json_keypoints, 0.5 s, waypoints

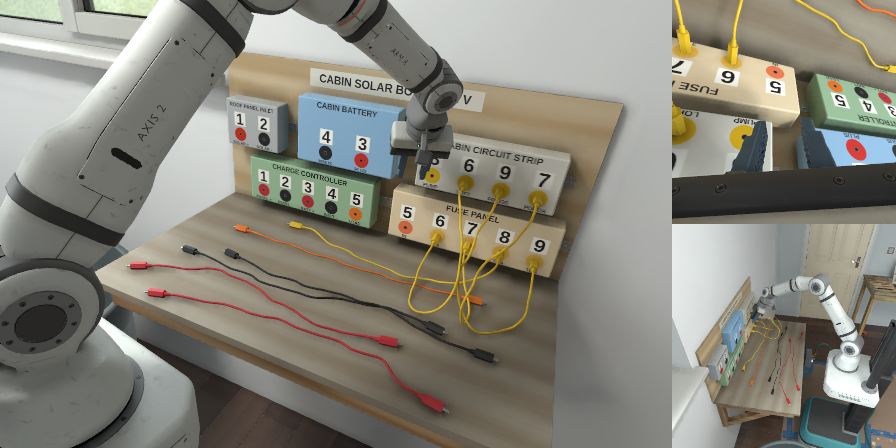R 732 -111 218, 42 26 -87, -51 86 1, 34. Camera -70 -435 547, 75 47 -48, 55 -83 6
{"arm": {"points": [681.2, -142.1, 322.3, 746.0, -134.4, 218.0, 718.1, -87.8, 218.3]}}

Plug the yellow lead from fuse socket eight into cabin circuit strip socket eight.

{"arm": {"points": [659.5, 6.8, 222.8, 722.1, 47.6, 125.0, 678.4, 79.8, 125.6]}}
